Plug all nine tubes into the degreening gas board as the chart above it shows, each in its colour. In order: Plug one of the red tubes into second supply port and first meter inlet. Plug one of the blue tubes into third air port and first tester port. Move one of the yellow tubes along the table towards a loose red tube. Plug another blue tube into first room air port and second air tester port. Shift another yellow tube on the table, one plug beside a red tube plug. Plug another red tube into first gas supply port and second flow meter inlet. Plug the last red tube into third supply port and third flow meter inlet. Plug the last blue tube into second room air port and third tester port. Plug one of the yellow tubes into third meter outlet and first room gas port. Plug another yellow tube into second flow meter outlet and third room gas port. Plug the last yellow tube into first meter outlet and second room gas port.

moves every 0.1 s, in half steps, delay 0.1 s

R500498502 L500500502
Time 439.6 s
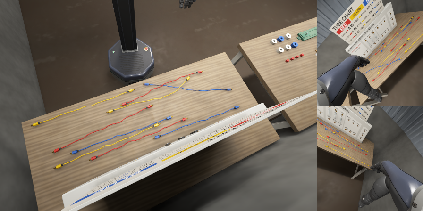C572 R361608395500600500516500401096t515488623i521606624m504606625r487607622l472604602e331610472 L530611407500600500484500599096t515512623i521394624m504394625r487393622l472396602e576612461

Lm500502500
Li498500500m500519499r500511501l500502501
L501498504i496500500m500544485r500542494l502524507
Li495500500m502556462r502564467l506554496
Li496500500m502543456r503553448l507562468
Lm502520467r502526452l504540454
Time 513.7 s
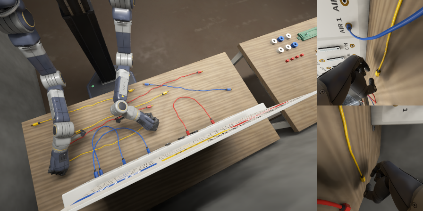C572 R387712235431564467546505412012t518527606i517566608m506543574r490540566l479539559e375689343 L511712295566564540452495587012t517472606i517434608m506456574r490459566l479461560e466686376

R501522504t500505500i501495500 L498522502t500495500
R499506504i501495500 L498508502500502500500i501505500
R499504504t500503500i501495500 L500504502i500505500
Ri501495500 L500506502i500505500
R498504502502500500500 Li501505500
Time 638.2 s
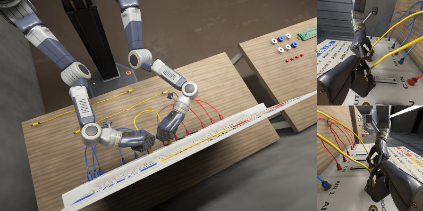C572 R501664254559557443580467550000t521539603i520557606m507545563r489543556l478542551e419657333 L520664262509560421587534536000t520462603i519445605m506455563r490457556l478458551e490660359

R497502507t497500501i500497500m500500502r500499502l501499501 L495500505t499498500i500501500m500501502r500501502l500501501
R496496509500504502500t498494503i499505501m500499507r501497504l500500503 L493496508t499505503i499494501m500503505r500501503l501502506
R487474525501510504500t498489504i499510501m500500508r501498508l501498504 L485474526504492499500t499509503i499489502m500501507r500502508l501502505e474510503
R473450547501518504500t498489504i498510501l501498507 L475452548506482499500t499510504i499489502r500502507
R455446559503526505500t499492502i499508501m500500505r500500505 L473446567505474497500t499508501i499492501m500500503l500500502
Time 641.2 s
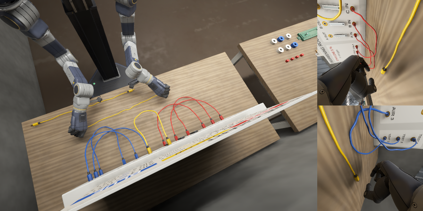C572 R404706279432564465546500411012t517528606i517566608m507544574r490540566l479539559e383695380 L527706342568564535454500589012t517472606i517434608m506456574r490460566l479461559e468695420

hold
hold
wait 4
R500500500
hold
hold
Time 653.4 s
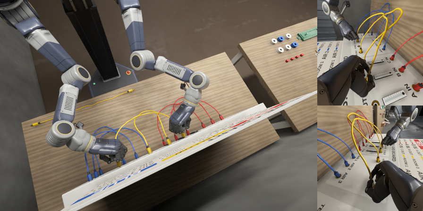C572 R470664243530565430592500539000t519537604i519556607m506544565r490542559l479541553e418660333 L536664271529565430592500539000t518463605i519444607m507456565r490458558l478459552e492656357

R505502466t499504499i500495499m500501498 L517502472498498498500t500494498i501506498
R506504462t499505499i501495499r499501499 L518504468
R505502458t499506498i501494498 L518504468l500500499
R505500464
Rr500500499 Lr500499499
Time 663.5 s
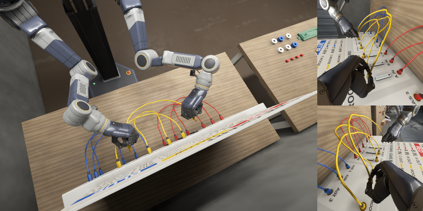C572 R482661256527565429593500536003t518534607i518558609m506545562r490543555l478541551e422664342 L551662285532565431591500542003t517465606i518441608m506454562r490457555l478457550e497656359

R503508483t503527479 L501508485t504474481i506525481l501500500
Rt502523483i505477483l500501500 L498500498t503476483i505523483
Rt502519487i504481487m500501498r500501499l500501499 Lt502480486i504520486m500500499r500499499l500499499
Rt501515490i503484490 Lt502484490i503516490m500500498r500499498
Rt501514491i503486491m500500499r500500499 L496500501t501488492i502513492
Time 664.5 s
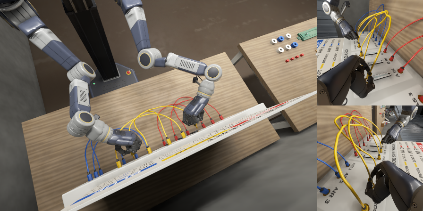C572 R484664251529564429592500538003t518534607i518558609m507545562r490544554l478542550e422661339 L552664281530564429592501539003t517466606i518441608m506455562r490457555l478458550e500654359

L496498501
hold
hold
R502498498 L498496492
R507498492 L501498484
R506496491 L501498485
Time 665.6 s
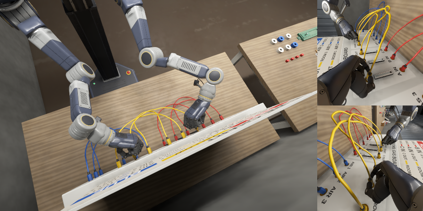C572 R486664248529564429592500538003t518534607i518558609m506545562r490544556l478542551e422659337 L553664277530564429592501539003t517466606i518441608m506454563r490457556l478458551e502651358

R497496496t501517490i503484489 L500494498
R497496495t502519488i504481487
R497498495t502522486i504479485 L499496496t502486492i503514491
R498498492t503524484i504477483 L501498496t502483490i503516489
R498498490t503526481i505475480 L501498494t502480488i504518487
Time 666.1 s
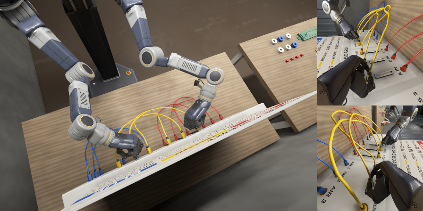C572 R486663248529564429592500538003t518534606i519558609m506545562r490544556l478542551e422659336 L553664276529564429592501539003t518466606i518441608m506454563r490457556l478458551e502650358

R498500488t504527480i506474479 L502498491t503478486i505520485
R499500486 L502498491t502476484i504522483
R499500486 L502500491t503473482i505524481
R498500488 L503500493
hold
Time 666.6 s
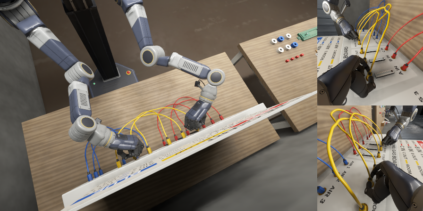C572 R486663247530564430592500539003t519534607i518558608m506545562r490544556l478542551e422657335 L554663275529564429592501539003t519466606i519441608m506454563r490457556l478458551e503649358

R495500487
hold
hold
R496500491t501524484i505477483 Lt502477485i504522485
R497500495t500511494i502489494 L500498498t501489495i502510495
R498500498t500499500i500500501 L498498500t500501500i500500501
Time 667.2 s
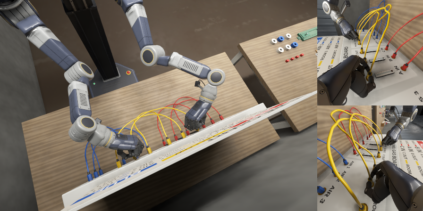C572 R486663247530564430592500539003t519534607i518558608m506545562r490544556l478542551e422657335 L554663275529564429592501539003t519465606i519441608m506454563r490457556l478458551e504649358

R498498500t500498500i500502500 L496498503502500500500t500502500i500498500
R496498503t500496500i500503500 Lt499504500i499496500
R495500507t498503499i500497499m500498512r500497510l501497509 L495498507t498498499i499502499m500502512r500503510l501503509
R488502519t498506498i500494498m500498510r500497509l501497508 L488500521t499494498i500506498m500502510r500503509l501503508
R484502530t499508497i501493497m500499505r500498504l501498503 L482502532t500491497i501508497m500501505r500501504l501501504e480520500
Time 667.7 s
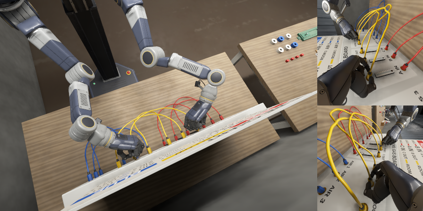C572 R486663247529564429592500538006t519531607i518560608m507545564r490543557l478542552e422658336 L554663275530565430592500539006t518468606i519439608m506455565r490458557l478459552e503649358

R488500521t500505498i501495497m500500497r500500497 L488500523m500500497r500500497l501499498
Rm500500497r500500497 Lt501496499i501504498m500500497r500500497
R498498498i500498499m500500497r500501497l500501498 L500498498i500501500m500500497r500500497l500500498
R499498496l500501498 Lm500500497l500500498
R499496494m500501498 L501496496r500499498
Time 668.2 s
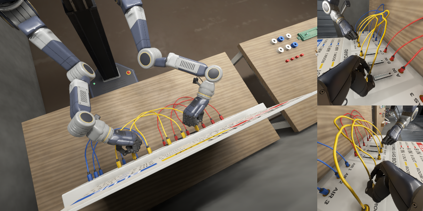C572 R485664251529564429592500538000t518536606i519556607m507543568r490541560l479540555e422661338 L552664279529565430592500539000t518462605i519444607m506457569r490460560l479460555e500652358

R500496490t500503499i500497499m500501498r500501499 L502494491t500498499i500503499m500499498l500499498
R501498484t500504499i501496499m500501498r500501498l500501499 L503496485t500497499i500504499m500499498r500499498
R502500479i501495498m500501498l500501498 L506500480t500496499i501505498m500499498l500499498
R502500471t500505499m500501498r500501498 L510500478t500495499m500499498
R503500465t500506498i501494497 L512500471t500495498i501506497r499499499l500499499
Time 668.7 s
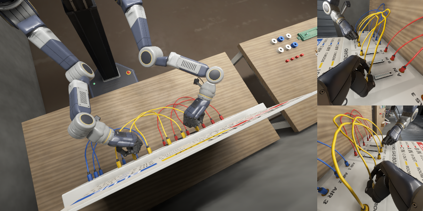C572 R485664249530565430592500539000t519537605i519556607m507545565r490542558l478541553e421659337 L552664278529565430592500539000t519462605i519444607m506455565r490458558l478459552e502650358

R503502458 L513502467t499494498m500500499r499499499
R503502454i501493498m500500499 L515502464
R500500463498502498500l500500499 L514500470r500499499
Li500506499
hold
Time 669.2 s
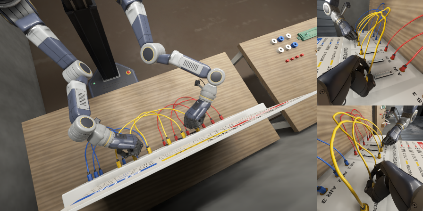C572 R486664248530565430592500540000t520537604i520556605m507545563r490543557l478542551e421657334 L553664276528565430593500538000t520462603i520444605m507455563r490457556l478458551e504647358

hold
hold
R499502484e508500507 L505498487
R498502500i500494499 L498500502t499495500
R497502505t498502499i500497499m500499502r500499501l501499501 L495500505t498498500i500502500m500500502r500501502l501501501
R495498507t498496502i499505501m500498507r500498504l501499503 L493496508t498505503i499495501m500501507r500502506l501502505
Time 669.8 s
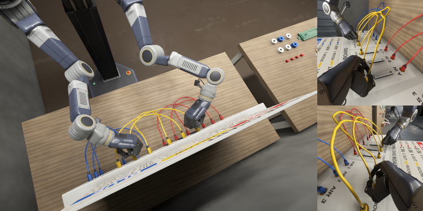C572 R486664248530564429592500539000t520537605i520555606m507545563r490543556l478541551e422658336 L553664277529564429592500539000t519462604i519444606m507455563r490457556l478458551e502650358

R487474527t499491503i498510502m500500508r500498508l501498507 L485472526t499510504i499490502m500500507r500502505l500501505
R474450552t499495502i498507502m499501507r500499505l500499505 L474448550t499506502i499494502m500501505r500502507l500501504
R460440574t499490501i498511501m499500506 L469440576t499511501i498489501m500500502r500501505e474514495
R453444586t498485501i498516500m500500502r500500502l500500502 L468444591t498516501i498484501m500501504l500500502
R447458589t498484503i498516502m500500501 L470456598t498516502i498484502
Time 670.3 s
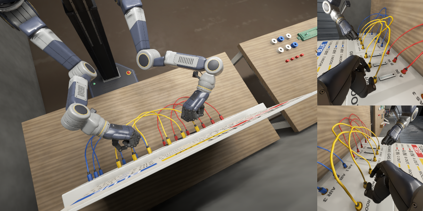C572 R481656258530564429592500539009t517530607i517564608m506545572r490541563l478539557e423663341 L549656287530564429592500539009t517470607i518436608m507456570r490460564l478460557e498653358

R442470586t498488502m500500501e497526533 L474468600t498511502l500500502
R447478579r500500502l500500502 L481476592500500500500e530548547
R452482571m500499501 L483480583e568572588
R458484562 L483488573t500501500e568560592
R466486550 L484490559l501501501e550536573
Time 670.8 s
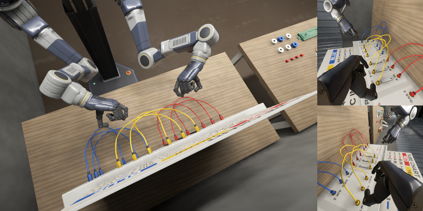C572 R467647280530563429592500539034t515513609i515580610m506544574r490541566l478539559e421671351 L543647312531564429592499540033t515486610i516420610m507457574r490460566l478460559e502665368

R476492532 L487492535e530518545
L493496514e514506518
hold
L500498500500500502500
L498498502
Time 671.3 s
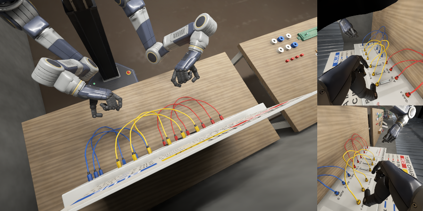C572 R462646287530564429592500538033t515513609i515580610m506543574r490541566l478539560e421673352 L541646321530564429592500539034t515487610i516420610m507457574r490460566l479461560e509670379

hold
hold
hold
R496498501
hold
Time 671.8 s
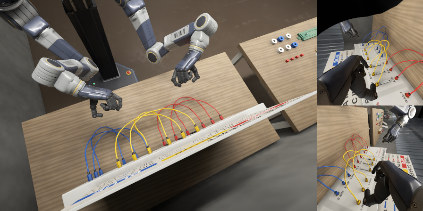C572 R462646287530564429592500539033t515513609i515580610m506543574r490541566l478539560e421673352 L541646321530564430592501539034t515487610i516420610m507457574r490460566l479461560e510670378

hold
hold
hold
hold
hold
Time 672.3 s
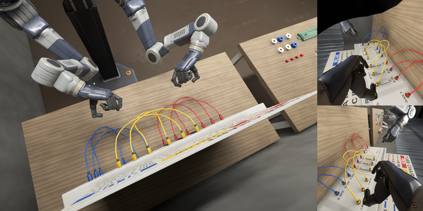C572 R462646287530564429592500539033t515513609i515580610m506543574r490541566l478539560e421673352 L541646321530564430592501539034t515487610i516420610m507457574r490460566l479461560e510670378

done
